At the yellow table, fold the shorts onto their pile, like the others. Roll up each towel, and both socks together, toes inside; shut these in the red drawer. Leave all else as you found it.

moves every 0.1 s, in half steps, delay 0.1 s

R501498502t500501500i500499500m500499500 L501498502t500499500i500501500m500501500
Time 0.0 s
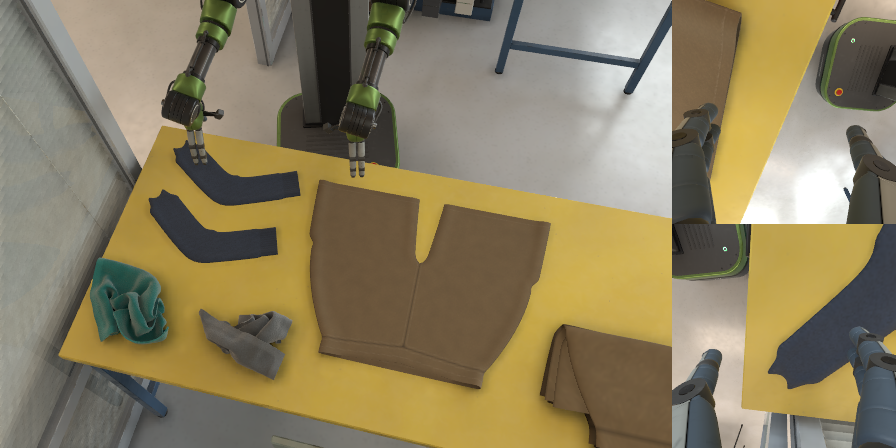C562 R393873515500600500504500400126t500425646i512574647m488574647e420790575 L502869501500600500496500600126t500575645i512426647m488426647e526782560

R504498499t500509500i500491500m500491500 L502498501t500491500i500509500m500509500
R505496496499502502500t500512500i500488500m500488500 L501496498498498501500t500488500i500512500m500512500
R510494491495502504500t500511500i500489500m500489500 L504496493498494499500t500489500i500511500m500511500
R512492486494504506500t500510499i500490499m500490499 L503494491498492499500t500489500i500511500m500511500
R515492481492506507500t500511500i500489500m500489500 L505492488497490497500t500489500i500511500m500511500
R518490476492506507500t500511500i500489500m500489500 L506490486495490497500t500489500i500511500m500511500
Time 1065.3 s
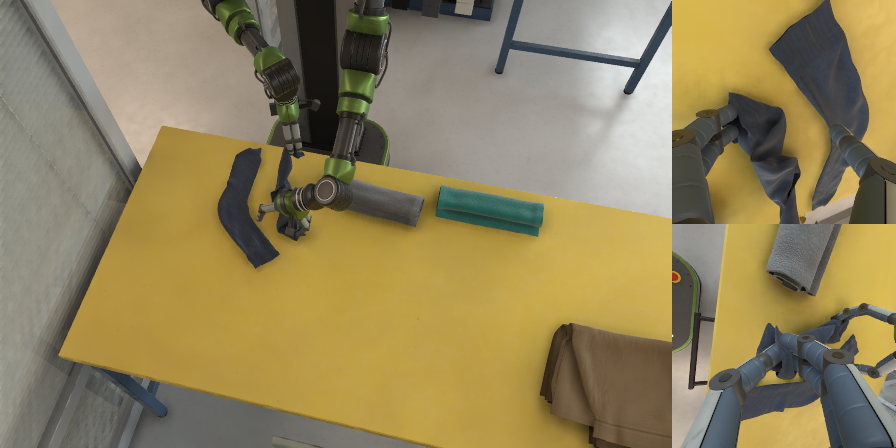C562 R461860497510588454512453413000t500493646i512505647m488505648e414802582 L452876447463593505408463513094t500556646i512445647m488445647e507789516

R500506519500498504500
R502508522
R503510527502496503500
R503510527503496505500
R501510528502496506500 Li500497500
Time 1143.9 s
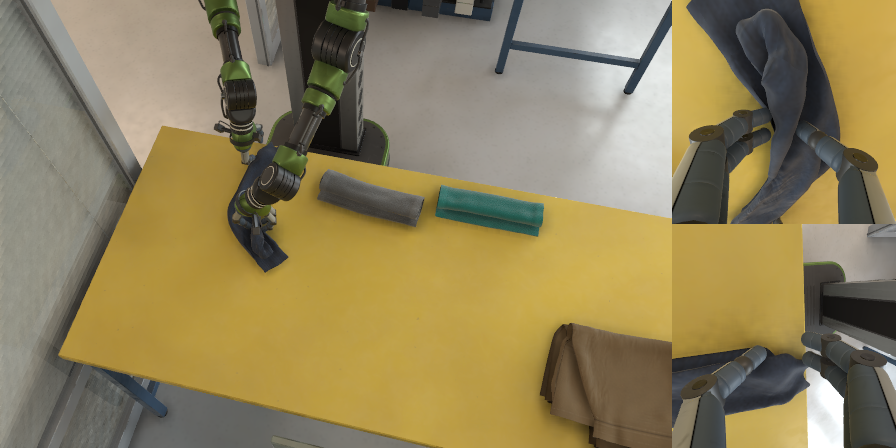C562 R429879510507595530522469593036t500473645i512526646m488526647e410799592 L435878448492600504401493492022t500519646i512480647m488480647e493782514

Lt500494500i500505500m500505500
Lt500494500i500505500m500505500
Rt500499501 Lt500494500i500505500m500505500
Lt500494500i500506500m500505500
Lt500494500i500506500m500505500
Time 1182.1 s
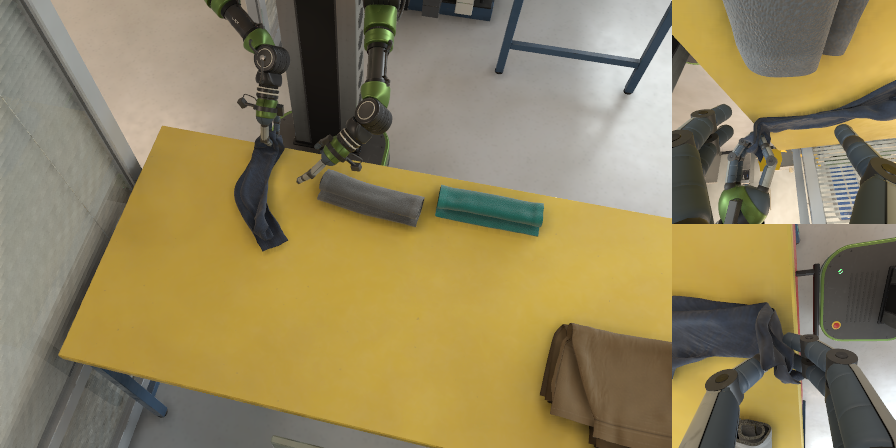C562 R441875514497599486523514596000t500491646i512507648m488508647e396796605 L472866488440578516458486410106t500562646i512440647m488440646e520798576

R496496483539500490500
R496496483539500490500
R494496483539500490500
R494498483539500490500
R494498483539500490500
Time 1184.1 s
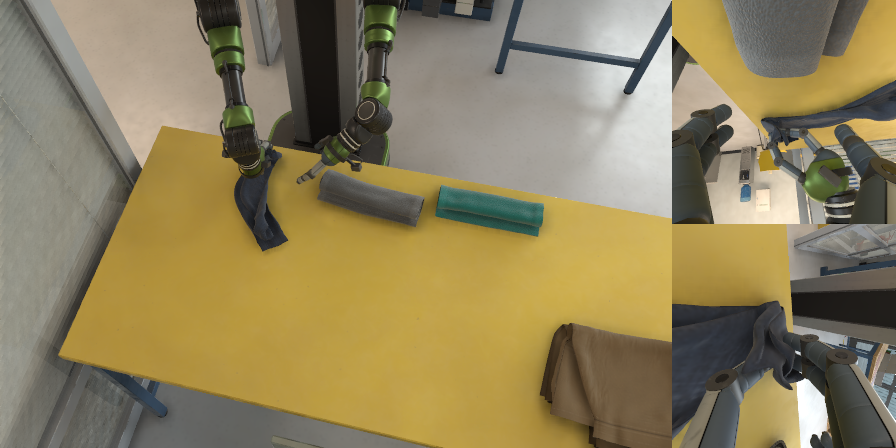C562 R438876503516571569516430569000t500491646i512508648m488508647e417794556 L472866488440578516458486410106t500562646i512440647m488440646e520798576

hold
hold
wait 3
R499500503492500503500t500510495i500491495m500491496
R500500500482500505500t500502498i500499498m500499498
R500502500471500507500t500485500i500515500m500515500
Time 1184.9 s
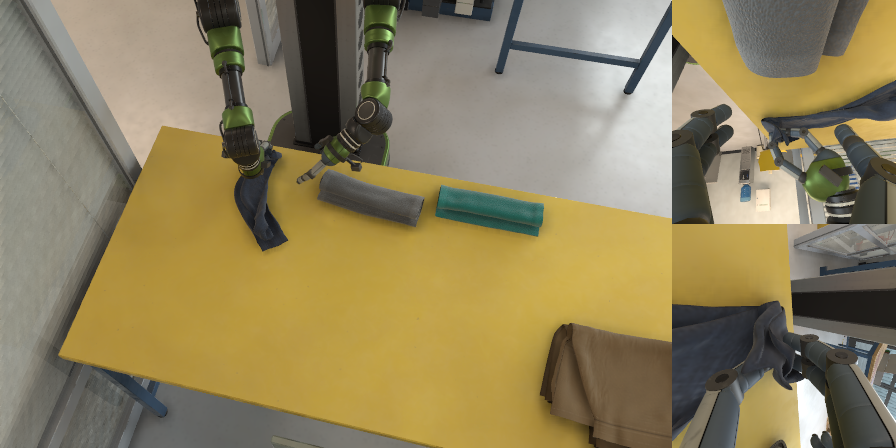C562 R438876503516571568516430570000t500491646i512508648m488508647e417794556 L472866488440578516458486410106t500562646i512440647m488440646e520798576

R499502498465500508500t500474500i500525499m500526499
R499502498461502510500t500474500i500525499m500525500
R498500497459502510500t500484499i500516499
R498502497457500511500t500489500
R498504497457500511500t500491500
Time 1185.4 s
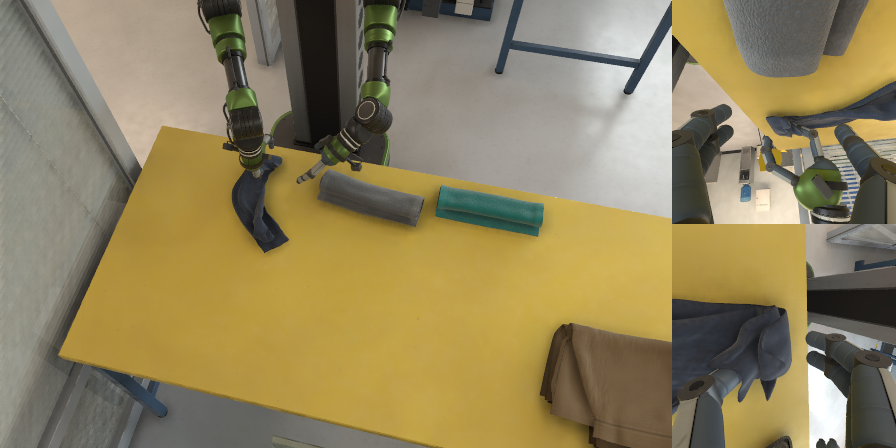C562 R438877501511588546520453586048t500468645i512533646m488533647e415798573 L472866488440578516458486410106t500562646i512440647m488440646e520798576

R498504497457500511500t500492501
R498504497457500511500
R498502497459500510500
R499502498461500510500
R499500498463500509500t500499500
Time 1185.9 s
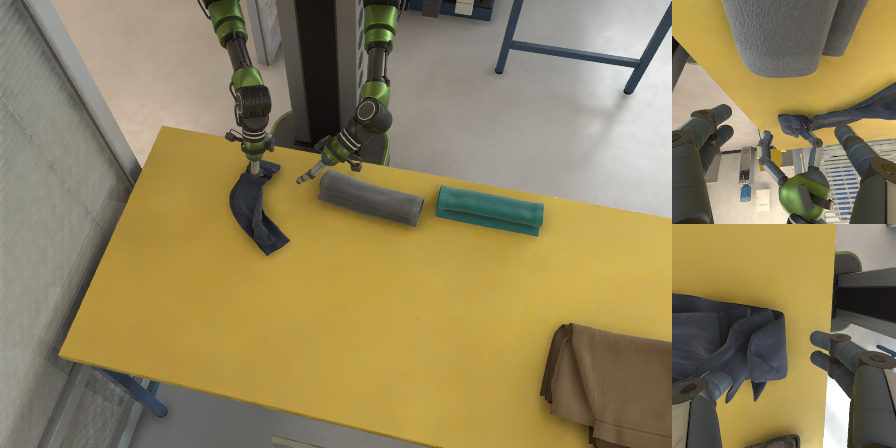C562 R437878499505598520522479595057t500460646i512535646m488535647e412799584 L472866488440578516458486410106t500562646i512440647m488440646e520798576

R499498498463500509500t500503500
R499496498463500509500t500504500
R500496500465500508500
R499496503465500508500
R500496504465500508500
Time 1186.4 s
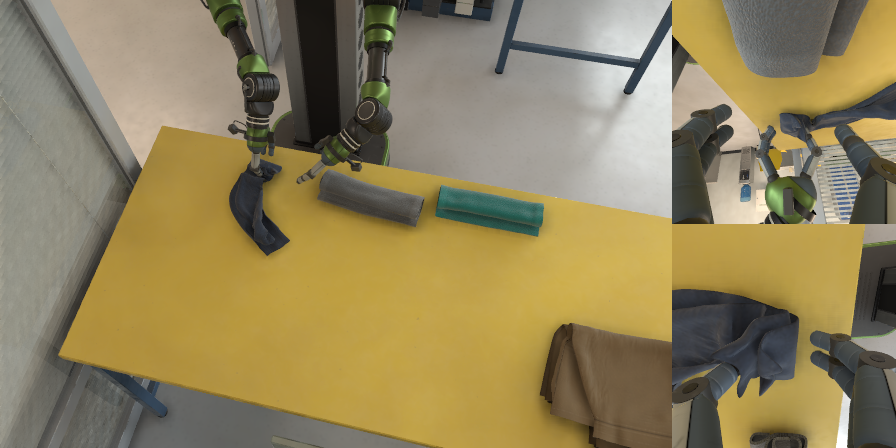C562 R437877498498600491523509597054t500463646i512535646m488535647e407799596 L472866488440578516458486410106t500562646i512440647m488440646e520798576

R502494506465500508500
R502492506468500509500
R502492503469498508500
R500494504475498506500
R502496503483500504500
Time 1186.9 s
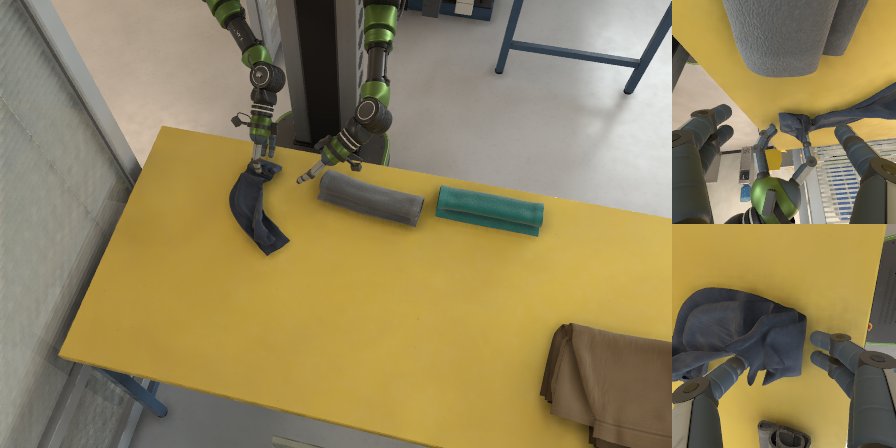C562 R437876498493595470522531593054t500463646i512535646m488535647e403798600 L472866488440578516458486410106t500562646i512440647m488440646e520798576

R501496502
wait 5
R501498502
hold
hold
R501494502
R501488502502498499500
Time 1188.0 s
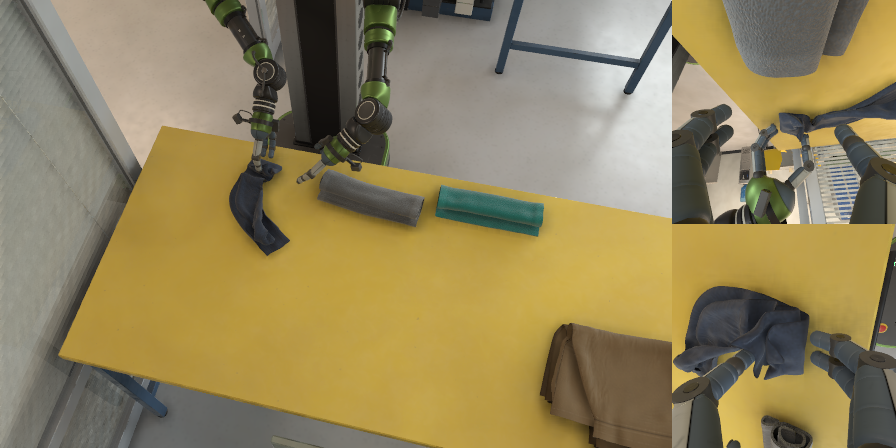C562 R437875498491593463522538590054t500463646i512535646m488535647e402798601 L472866488440578516458486410106t500562646i512440647m488440646e520798576

R502482499503498501500
R500480496503498501500
R499480491503500501500
R497480488503500498500
R496484483
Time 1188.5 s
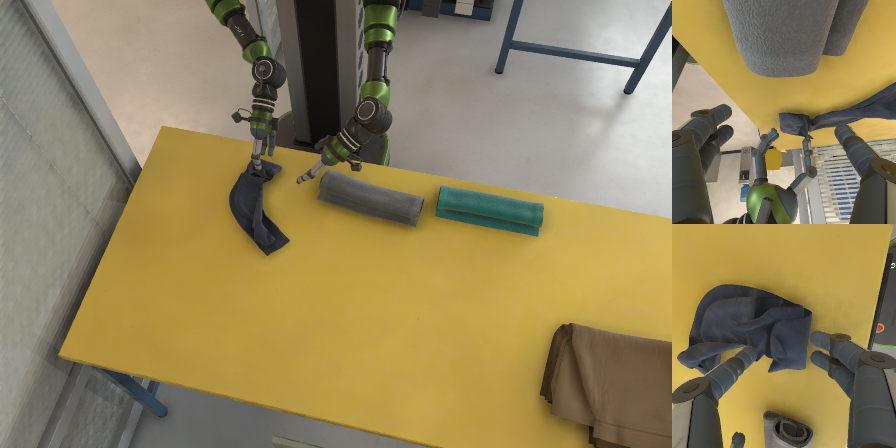C562 R437872497492593465521536591054t500463646i512535646m488535647e402798601 L472866488440578516458486410106t500562646i512440647m488440646e520798576

R494486480502500499500
R495490477
R494496475
R494502475
R493506478
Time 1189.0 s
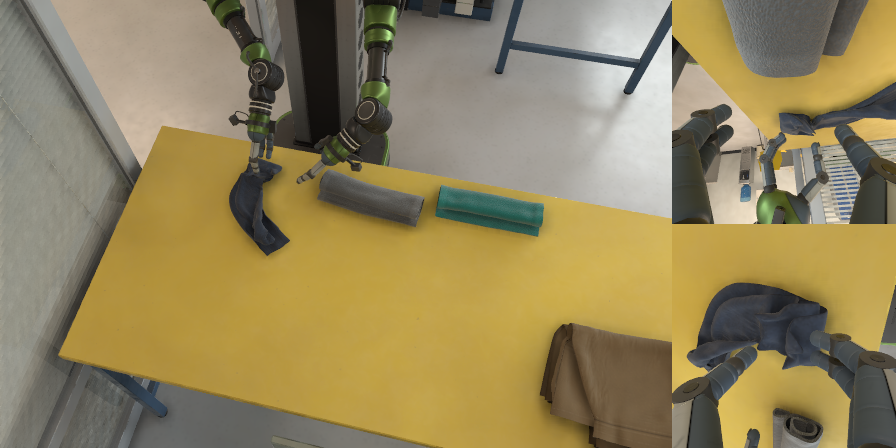C562 R436870493492594466521535591054t500463646i512535646m488535647e404798600 L472866488440578516458486410106t500562646i512440647m488440646e520798576

R493510481
R495512484
R499516487500500500500
R497520492
R498520494
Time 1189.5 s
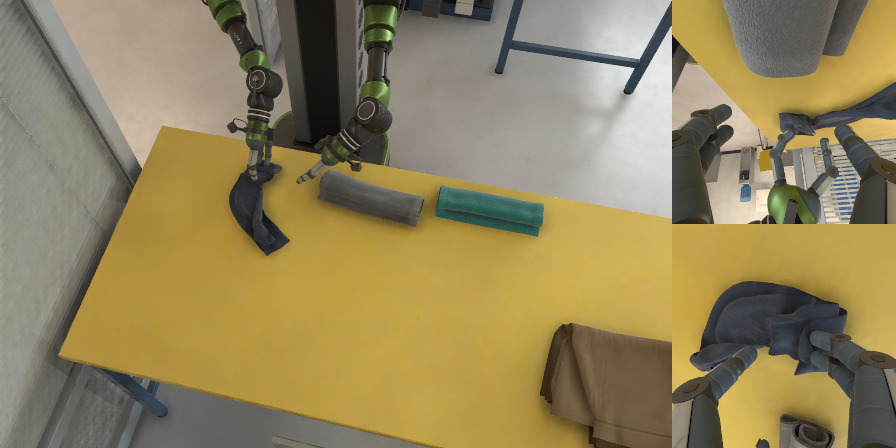C562 R435872488492594466521535591054t500463646i512535646m488535647e406798596 L472866488440578516458486410106t500562646i512440647m488440646e520798576

R498516497
hold
hold
hold
R501500502
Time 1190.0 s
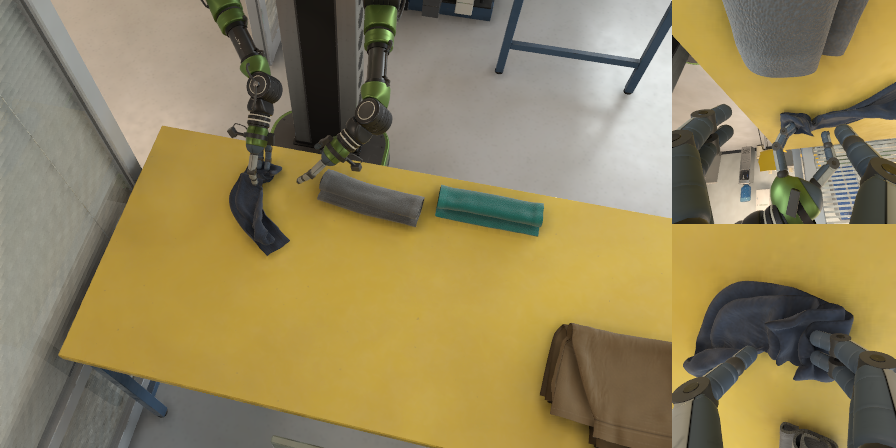C562 R435875487492594466521534591054t500463646i512535646m488535647e407799595 L472866488440578516458486410106t500562646i512440647m488440646e520798576

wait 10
Rm500501500
hold
hold
hold
hold
hold
R500502504
R502502506497500502500
R503502512494500502500
R505500518494500502500
R505500523494500502500
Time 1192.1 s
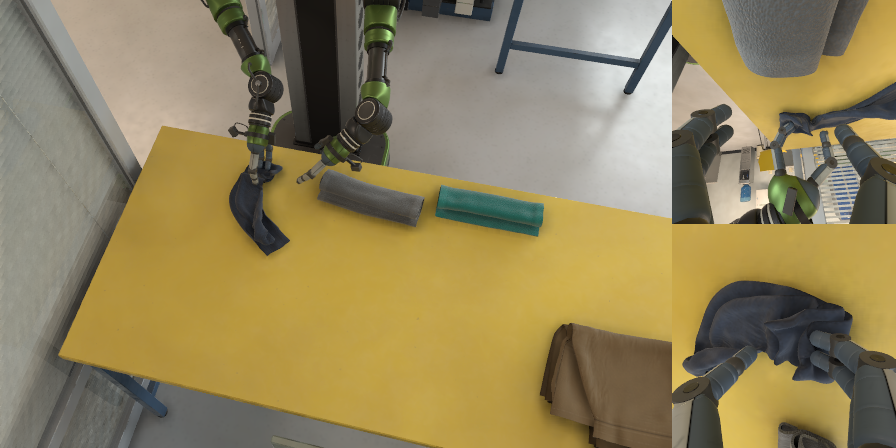C562 R435876488492593465521536591054t500463646i512534646m488535646e407799595 L472866488440578516458486410106t500562646i512440647m488440646e520798576

R505498527494500502500
R507500529i500501500
R505498530496500500500
R505498527496500500500
R505498527494500502500
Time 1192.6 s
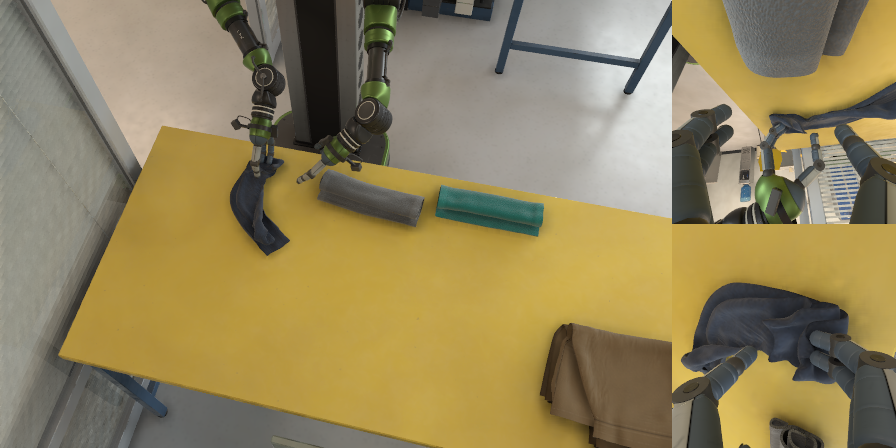C562 R436875494491592461521540589054t500463646i512535646m488535646e404798599 L472866488440578516458486410106t500562646i512440647m488440646e520798576

R507498526494500502500
R507498526494500502500
R507498526m500502500
R506500525496500500500
R505500523496500500500
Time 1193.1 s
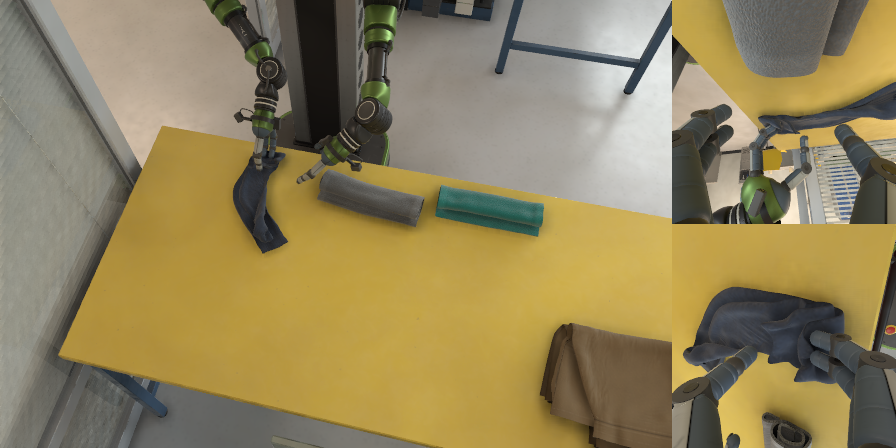C562 R438875499490590458520543588054t500463646i512535646m488535646e401797601 L472866488440578516458486410106t500562646i512440647m488440646e520798576

R505500518
hold
R502500506498500501500
Rm500502501
hold
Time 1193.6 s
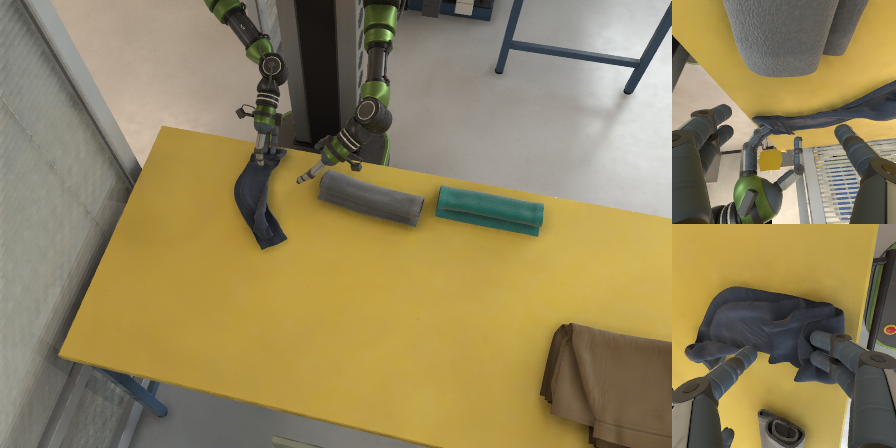C562 R438875501490589456520545587054t500463646i512535646m488535646e399797602 L472866488440578516458486410106t500562646i512440647m488440646e520798576

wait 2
L499500510502502499500
L498500520505506497500
L495500534507512493500
Rm500502500 L493498545511516491500
L488498552513520487500
